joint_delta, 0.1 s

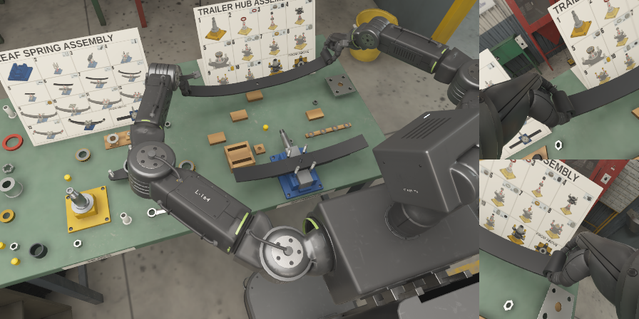R joints 94 41 -102 70 87 -43 39, 691 -216 150, 0 26 -97, 100 0 0, 17, tips 13 18 104, 14 57 104, 6 38 52, -8 36 47, -18 35 43. L joints 96 45 -107 67 97 -41 26, 690 277 151, 0 -26 -97, -100 0 0, 16, tips 14 -19 104, 13 -58 105, 6 -38 53, -8 -35 47, -18 -35 43. Torso joints 706. Base. Camera -39 351 988, 45 -17 -88, -30 -95 3

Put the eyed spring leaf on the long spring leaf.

R551524493546513464516485t501518495i501483495m500500500r500499500l500500500 L550526499546497458522485t501482496i502516496m500500501r500500500l500500500 T501
